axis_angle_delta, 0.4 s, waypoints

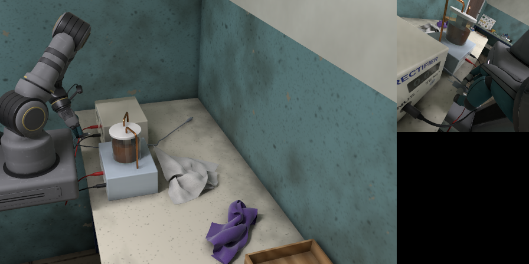R 210 234 73, 34 2 -94, 7 -100 0, 2, tips 15 28 91, 15 48 92, 5 37 53. Base. Camera 178 -1083 836, 28 82 -50, 95 -30 4

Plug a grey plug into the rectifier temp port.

position: 0.5 0.2 -4.6; rotation: 0.21 0.24 -0.95 1.4; gripper: 0.0; thumb: 0.1 0.8 -0.4; index: 0.2 -0.9 -0.5; middle: 0.0 0.0 0.0
base: 0.0 0.0 0.0
